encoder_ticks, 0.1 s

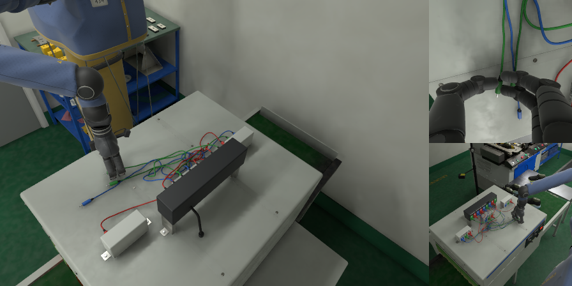R joints 109 59 -123 118 -68 -8 162, 681 -403 25, 15 -5 -99, 95 -27 16, 3, tips 0 -15 159, 15 9 160, -15 11 161. Torso joints 932. Base. Camera 1302 -660 887, -41 54 -74, 73 68 9
3289,2719,649,3390,1269,1956,3890,3,0,-15,159,15,9,160,-15,11,161,932,0,0,2048

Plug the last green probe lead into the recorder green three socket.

3328,2730,652,3382,1278,1996,3698,0,0,-9,155,15,4,157,-15,4,157,933,0,0,2048
